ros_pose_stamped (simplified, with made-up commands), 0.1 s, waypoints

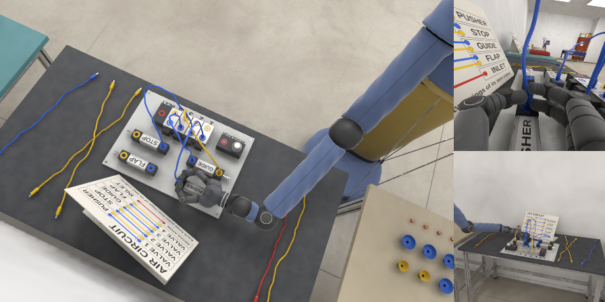R 860 -688 73, 16 -97 -17, -98 -17 5, 1, tips 0 -14 157, 15 6 161, -15 13 160. Base. Camera 1057 -478 1251, -32 -10 -94, -56 82 10
pose: {position: {x: 0.8602, y: -0.6882, z: 0.0734}, orientation: {x: 0.596, y: -0.480, z: 0.479, w: 0.429}}
gripper: {position: 0.0012}
thumb: {thumb_x: 0.0000, thumb_y: -0.0145, thumb_z: 0.1574}
index: {index_x: 0.0152, index_y: 0.0060, index_z: 0.1612}
middle: {middle_x: -0.0152, middle_y: 0.0126, middle_z: 0.1601}
base: {forward: 0.0000, left: 0.0000, turn_left: 0.000}

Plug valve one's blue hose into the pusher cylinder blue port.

pose: {position: {x: 0.8596, y: -0.6885, z: 0.0655}, orientation: {x: 0.598, y: -0.480, z: 0.478, w: 0.429}}
gripper: {position: 0.0000}
thumb: {thumb_x: 0.0000, thumb_y: 0.0019, thumb_z: 0.1476}
index: {index_x: 0.0152, index_y: -0.0095, index_z: 0.1512}
middle: {middle_x: -0.0152, middle_y: -0.0026, middle_z: 0.1516}
base: {forward: 0.0001, left: 0.0000, turn_left: 0.000}
